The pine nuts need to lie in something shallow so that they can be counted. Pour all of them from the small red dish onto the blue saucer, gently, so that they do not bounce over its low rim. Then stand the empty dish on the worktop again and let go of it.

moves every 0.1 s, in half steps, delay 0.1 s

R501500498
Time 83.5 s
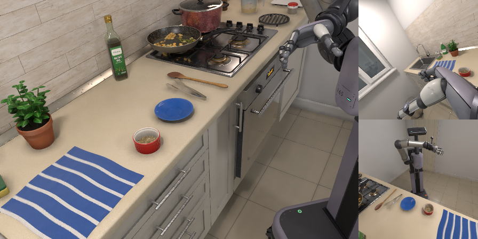C537 R559571390484522404402510519081t513490603i518589604m503589605r489590602e586556501

Rt500499500i500502500
Rt500493497i500508496m500505498r500502499
Rt499486493i500516491m500512493r500508496
Rt500482488i500517489m500515491r500512493
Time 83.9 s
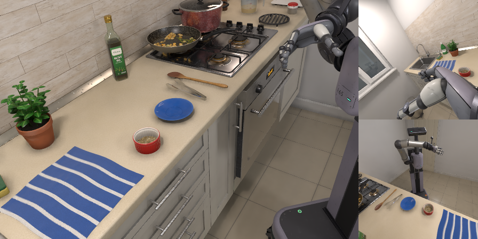C537 R559571390484522404402510519081t513487602i518591603m503592604r489591602e586556501

Rt499485489i500516489m500514490r500518487
Rt499491492i500511491m500511492
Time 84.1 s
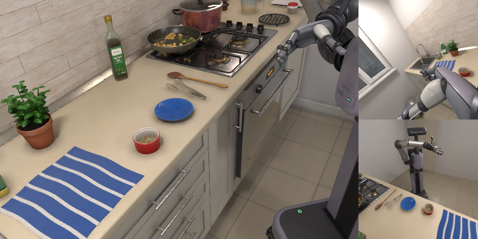C537 R559571390484522404402510519081t512475596i518602598m503602598r489599597e586556501

Rt500496495i500508492m500507494
Rr500504497
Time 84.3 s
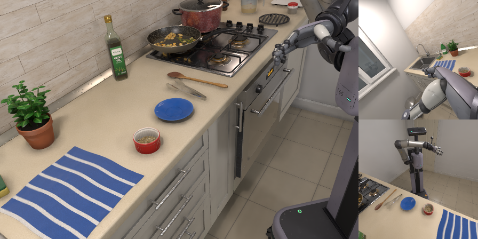C537 R559571390484522404402510519081t512470591i517606595m503607594r489607591e586556501

Ri500504495
Ri500500498r500501499
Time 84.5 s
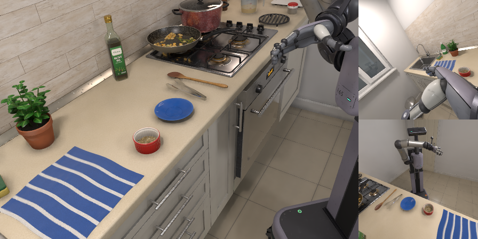C537 R559571390484522404402510519081t512469589i518610591m503610591r489610588e586556501

R493504506
R482512516503502499500
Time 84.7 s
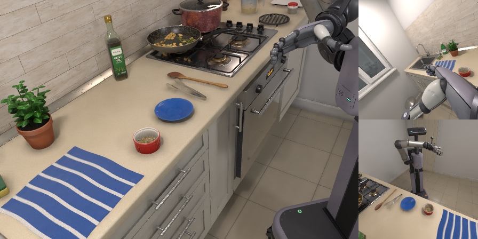C537 R559571390484522404402510519081t512469589i518611589m503611591r489611588e586556501

R461528530505504498500
R440542547510506498500
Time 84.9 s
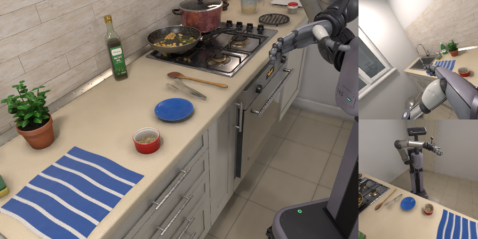C537 R558572391483522404402510519081t512469589i518610590m503611591r489611588e585556502

R423556561512508499500
R412564569512510497500
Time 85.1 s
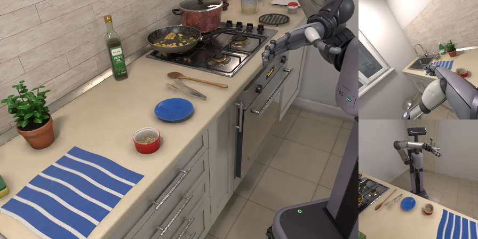C537 R554575394482524405403510521081t512469589i518610589m503611591r489611587e584558505

R408570574514510498500
R405572575515510496500
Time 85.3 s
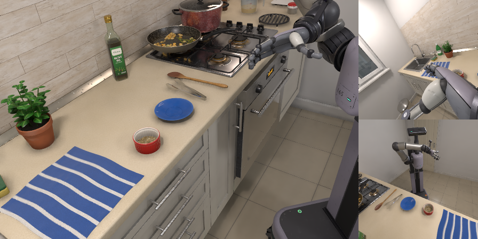C537 R547580400480527406403510524081t512469589i518610589m503611591r489611587e582560509

R405574575515512496500
R404576572515512496500
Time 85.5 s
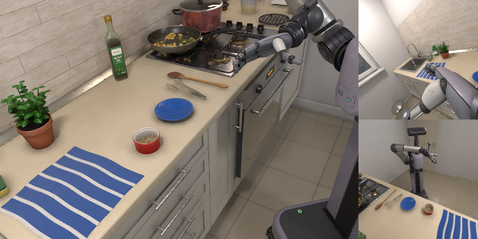C537 R539586406478531408404510527081t512469589i518610589m503611591r489611587e580564513

R404576572517512497500
R404576572517512497500
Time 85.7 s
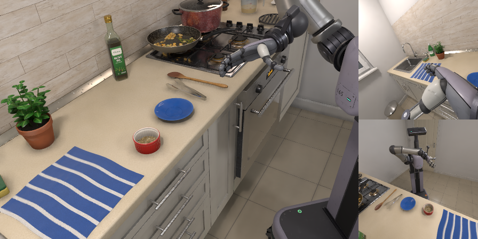C537 R529594414474536410405510531081t512469589i518610589m503611591r489611587e577569518

R405578570517512497500
R406578569517512497500
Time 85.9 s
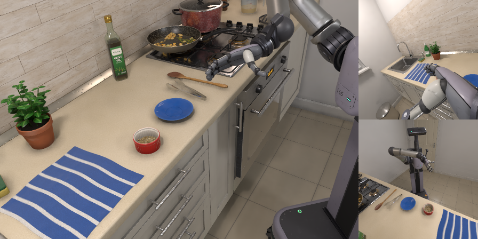C537 R523599419473540412406509534081t512469589i518610589m503611591r489611587e577570520

R404580568517514497500
R405580566517514497500
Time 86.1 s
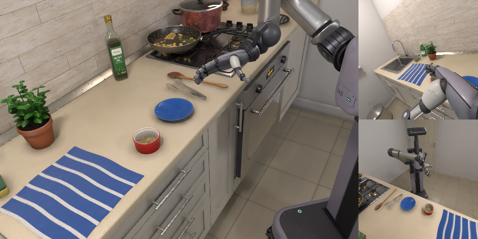C537 R515605424470544415407508537081t512469589i518610589m503611591r489611587e575573522

R404582563519514498500e473536501
R405584561520514496500e469536494
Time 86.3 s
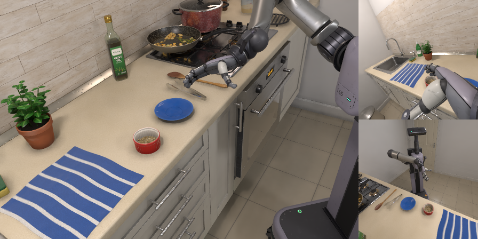C537 R505614432467549420409507542081t512469589i518610589m503611591r489611587e572577522

R406586560521516497500
R406586560521516497500
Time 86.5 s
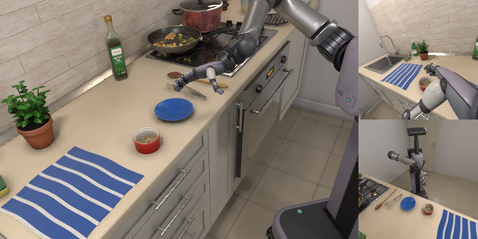C537 R499619435465553422411506544081t512469589i518610589m503611591r489611587e571579522

R406588555521516497500
R407590551521518497500
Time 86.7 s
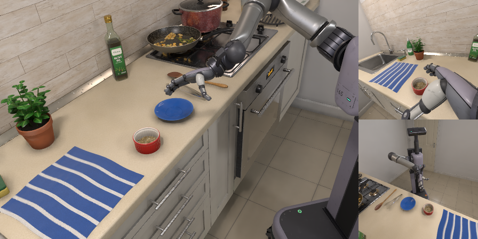C537 R491626441462557427413504549081t512469589i518610589m503611591r489611587e568581521

R412590547522518495500
R418586539522518495500
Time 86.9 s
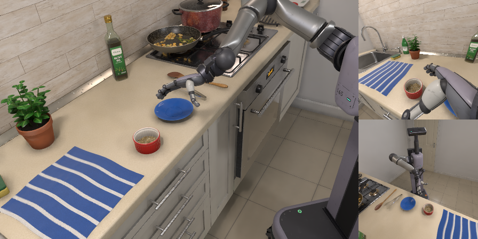C537 R483634445460562433415502553081t512469589i518610589m503611591r489611587e565584518

R430574531521516497500
R446556521516512499500
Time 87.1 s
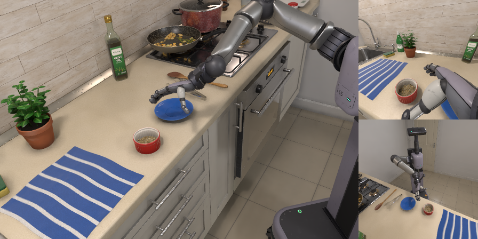C537 R474643450457568440418500558081t512469589i518610589m503611591r489611587e560588511

R468536512512508499500
R485516504
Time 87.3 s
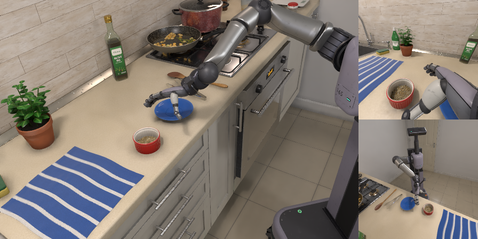C537 R470647452456570444420498560081t512469589i518610589m503611591r489611587e559589509

hold
R500500500
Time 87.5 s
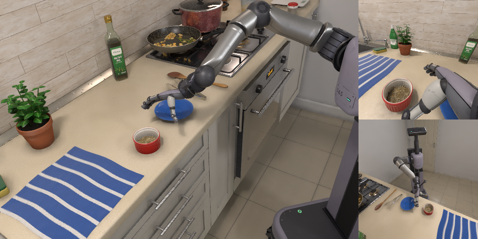C537 R468649453456572446421497561081t512469589i518610589m503611591r489611587e558590507

hold
hold
hold
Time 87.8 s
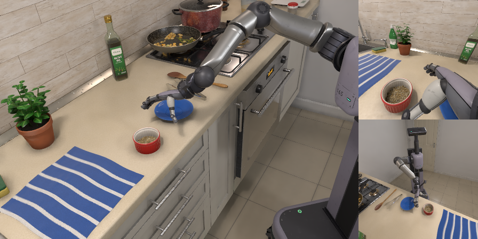C537 R468650453455572447421497561081t512469589i518610589m503611591r489611587e558590507

hold
R504496497
R504496495
hold
R504496497
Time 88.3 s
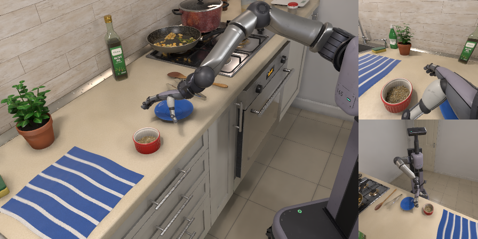C537 R468650453455572447421497561081t512469589i518610589m503611591r489611587e558590507

hold
hold
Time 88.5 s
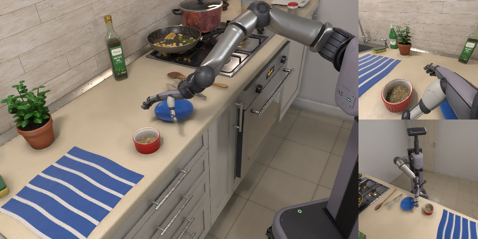C537 R468649452455572447421497561081t512469589i518610589m503611591r489611587e558590507

R502500496t500500501i500500501m500499501r500499501
R494510489t500504504i500495504m500495504r500495504
R486522478
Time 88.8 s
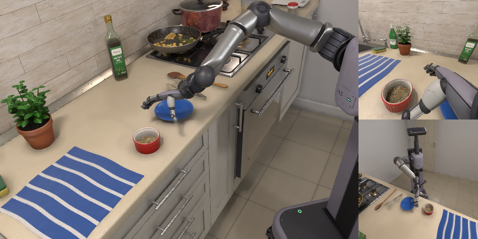C537 R468649452455572447421497561081t512469589i518610590m503610591r489611588e558590507

R475540464i500495504m500495504r500495504
R466552455t500503502i500496503m500495504r500496504
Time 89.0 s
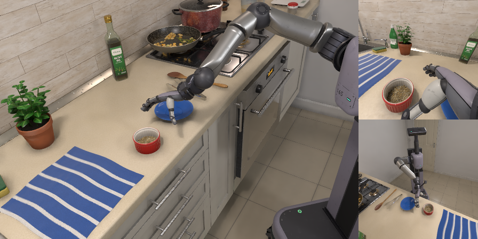C537 R467651451455572447421497561081t512471592i517606592m503607594r489607590e557591505

R465556453499500502500t500502502i500497503m500495504r500496503
R466554455t500502502i500496504m500495504r500495504
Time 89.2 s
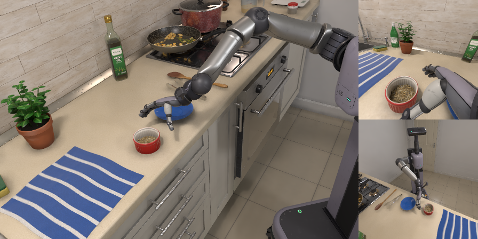C537 R464655448456572447421497561081t512473593i517604594m503605596r489605592e555594501

R475542464t500502502i500496503m500495503r500495504
R482532472t500503502i500494504m500494503r500495503
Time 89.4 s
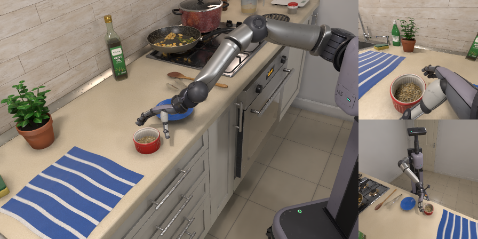C537 R461660444455572447421497561081t512474594i517603596m503601598r489603594e553599496

Rt500504502i500492504m500494503r500494503
Rt500504503m500495503r500494503
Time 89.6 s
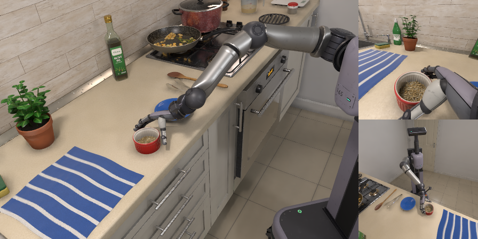C537 R459663441455572446421497561081t512476596i517599599m503597601r489599597e552603491

R500502496t500504503i500499500m500496503
Rt500504503m500496503r500496503
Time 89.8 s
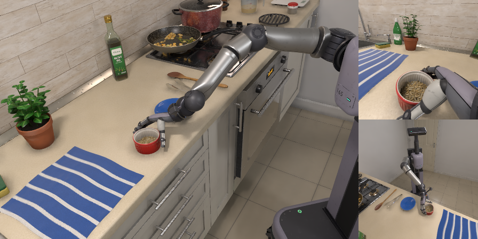C537 R458664441455571447421496562081t512479597i518596600m503594603r489595599e552604491

Rt500504502m500495502r500496502
Rt500504502i500501500m500494502r500496502
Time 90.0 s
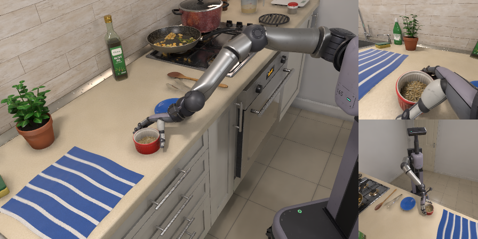C537 R458664441455571446421496561081t512481599i518597599m503592604r489593600e552604491

Rt500505502m500499500r500495501
Rt500507504i500501500
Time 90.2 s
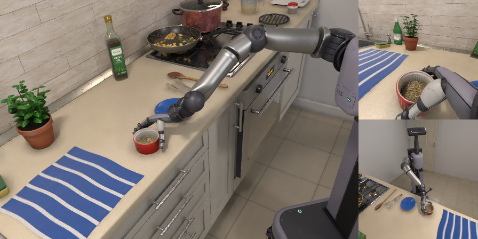C537 R458664441455571446421496561081t512483600i518598599m503591605r490591601e552604491

Rr500494500
Rt500503501i500497501m500499500r500500501
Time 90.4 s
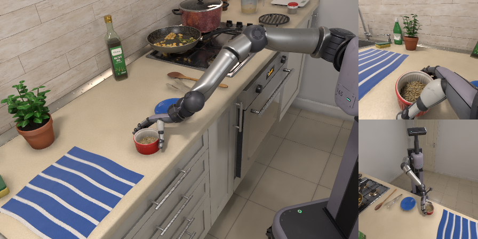C537 R458664441455571446421496561081t512485601i518598599m503590605r490588602e552604491

Rt500511502i500491503m500494501
Rt500522503i499486505m500490501r500500501
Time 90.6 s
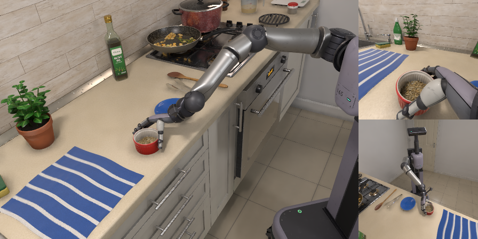C537 R458664441455571446421496561081t512487602i518598599m503591604r489588602e552604491

Rt500529502i499483505m500488501r500496501
Rt500525502m500488501
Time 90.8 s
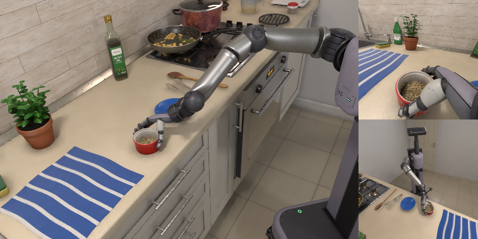C537 R458664441455571447421496561081t512496603i518593601m503589605r489588603e552604491

Ri499485505m500486502r500496501
hold
hold
